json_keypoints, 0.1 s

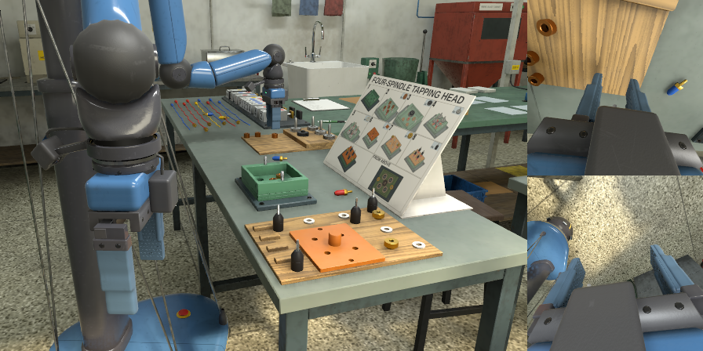R 258 -698 156, 0 0 -100, 0 -100 0, 94. L 381 356 86, 1 -1 -100, 34 -94 1, 36. Base. Camera 412 -1112 415, -4 94 -33, 100 4 0
{"right": {"points": [257.7, -698.2, 275.7, 257.7, -641.2, 155.8, 257.7, -755.2, 155.7]}, "left": {"points": [380.8, 356.6, 205.9, 391.1, 329.5, 86.1, 371.8, 382.1, 85.6]}, "base": [0.0, 0.0, 0.000]}

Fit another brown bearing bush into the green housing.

{"right": {"points": [257.7, -698.1, 275.8, 257.7, -641.1, 155.8, 257.7, -755.1, 155.8]}, "left": {"points": [382.8, 410.3, 197.6, 393.1, 384.2, 77.6, 373.8, 436.8, 77.6]}, "base": [0.1, 0.0, 0.000]}
